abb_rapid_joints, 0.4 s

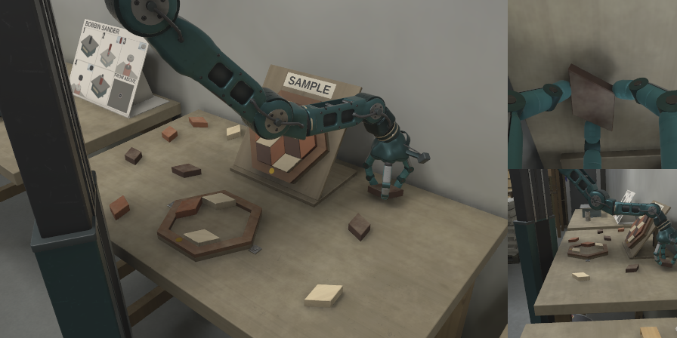R joints -10 35 52 -9 -48 -165, 628 86 34, 0 0 -100, -100 1 0, 47, tips 0 -32 152, 28 16 152, -27 16 152. Torso joints 787. Base. Camera 39 -878 747, 21 83 -51, 96 -27 -4
MoveAbsJ [-10.3,35.2,52.1,-9.5,-48.2,-165.2], vmax, fine, tool0;
g_MoveTo 47.4;
Set_thumb [0.0,-32.2,152.1];
Set_index [28.3,16.3,152.0];
Set_middle [-27.0,15.6,151.8];
Set_torso [786.8];
Set_base [0.0,0.0,0.0];

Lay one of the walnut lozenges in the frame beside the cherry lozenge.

MoveAbsJ [-11.4,29.3,76.6,-12.7,-67.6,-160.8], vmax, fine, tool0;
g_MoveTo 32.5;
Set_thumb [0.0,-25.0,150.3];
Set_index [17.2,9.9,148.4];
Set_middle [-17.5,10.5,148.5];
